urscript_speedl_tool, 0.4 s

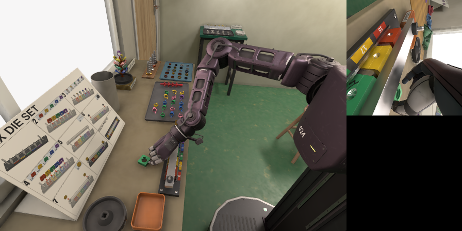R -50 534 420, -59 77 26, -41 0 -91, 24, tips 12 14 104, 13 64 105, 5 37 62, -8 34 56, -18 33 50. Camera 568, 2 63 78, 100 -3 0

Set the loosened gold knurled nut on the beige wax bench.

speedl(in_tool([0.016, 0.000, 0.020, 0.00, 0.00, 0.00]), a=5)
rq_move(180)
set_thumb([0.000, 0.000, 0.000])
set_index([0.000, 0.000, 0.000])
set_middle([0.000, 0.000, 0.000])
set_ring([0.000, 0.000, 0.000])
set_little([0.000, 0.000, 0.000])
